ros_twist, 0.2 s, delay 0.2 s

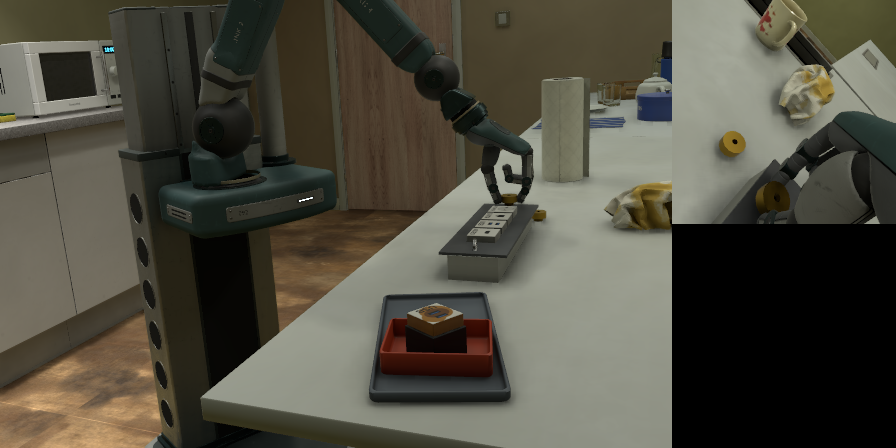R 451 331 59, 0 0 -100, 78 62 0, 12, tips 12 29 125, 18 66 126, 6 45 69. Base. Camera 1216 -565 318, -80 55 -24, 58 81 -8

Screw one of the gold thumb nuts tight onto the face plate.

twist: {linear: {x: 0.000, y: 0.000, z: 0.000}, angular: {x: 0.00, y: 0.00, z: 0.00}}
gripper: {position: 0.018}
thumb: {thumb_x: 0.002, thumb_y: -0.027, thumb_z: -0.004}
index: {index_x: 0.003, index_y: 0.023, index_z: -0.004}
middle: {middle_x: 0.000, middle_y: 0.000, middle_z: 0.000}
cmd_vel: {linear: {x: 0.000, y: 0.000}, angular: {z: 0.00}}
